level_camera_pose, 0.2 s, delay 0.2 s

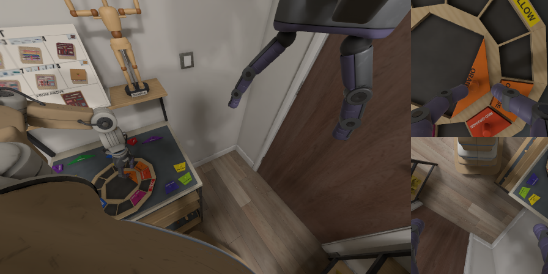R 112 120 163, 0 100 0, -88 0 48, 126, tips 0 -74 146, 0 74 147. L -368 590 343, -14 99 1, 11 1 99, 27, tips 0 22 146, 0 -21 147. Base. Camera 650, 0 72 69, 100 0 0
R528530291500600500412500548126t500500500i500500500 L408647336486599501511501599027t500500500i500500500 B500500500

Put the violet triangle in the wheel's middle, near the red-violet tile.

L411642360476595518541493591030t500501500i500498500
